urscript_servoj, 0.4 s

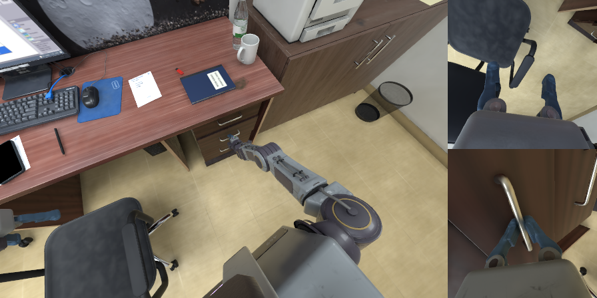R joints 61 9 5 41 1 38 91, 525 -309 439, 84 -15 -52, -51 9 -85, 3. L joints 152 6 -20 84 -12 -67 -10, 433 345 884, 0 0 -100, 0 -100 0, 72. Torso joints 253. Base. Camera 207 -33 1271, 31 -22 -93, -58 -81 0
servoj([1.0732, 0.1491, 0.0787, 0.7189, 0.0120, 0.6600, 1.5859]) # right
rq_move(244) # right
servoj([2.6521, 0.1052, -0.3573, 1.4675, -0.2019, -1.1729, -0.1774]) # left
rq_move(0) # left
set_torso([0.253])
set_base([0.000, 0.000, 0.0000])

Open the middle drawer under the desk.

servoj([1.2138, 0.1561, 0.0586, 1.2945, 0.0205, 1.0654, 1.5998]) # right
rq_move(255) # right
servoj([2.6541, 0.1040, -0.3584, 1.4732, -0.2020, -1.1698, -0.1781]) # left
set_base([0.000, 0.000, -0.0001])
